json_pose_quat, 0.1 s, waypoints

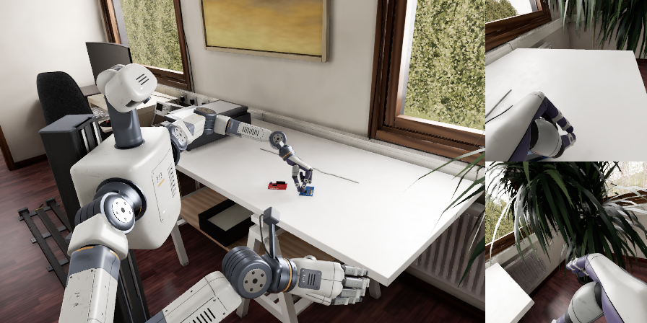R 565 -256 995, 31 76 -57, 94 -35 5, 96, tips 15 -12 123, 21 106 124, 4 106 125, -13 107 122, -28 104 102. L 512 438 790, -4 -47 -88, -100 7 0, 0, tips 15 -37 124, 17 -51 125, 6 -43 70, -9 -41 62, -22 -40 56. Base. Camera 493 -858 1526, -15 89 -42, 99 13 -7
{"right": {"position": [0.565, -0.256, 0.995], "rotation": [0.247, -0.720, -0.516, -0.393], "gripper": 0.096, "thumb": [0.015, -0.012, 0.123], "index": [0.021, 0.106, 0.124], "middle": [0.004, 0.106, 0.125], "ring": [-0.013, 0.107, 0.122], "little": [-0.028, 0.104, 0.102]}, "left": {"position": [0.512, 0.438, 0.790], "rotation": [0.178, 0.662, -0.710, 0.164], "gripper": 0.000, "thumb": [0.015, -0.037, 0.124], "index": [0.017, -0.051, 0.125], "middle": [0.006, -0.043, 0.070], "ring": [-0.009, -0.041, 0.062], "little": [-0.022, -0.040, 0.056]}, "base": [0.000, 0.000, 0.000]}

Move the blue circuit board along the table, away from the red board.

{"left": {"position": [0.514, 0.494, 0.798], "rotation": [0.175, 0.667, -0.705, 0.164], "gripper": 0.014, "thumb": [0.015, -0.027, 0.124], "index": [0.015, -0.068, 0.127], "middle": [0.006, -0.043, 0.074], "ring": [-0.010, -0.040, 0.066], "little": [-0.021, -0.040, 0.059]}}
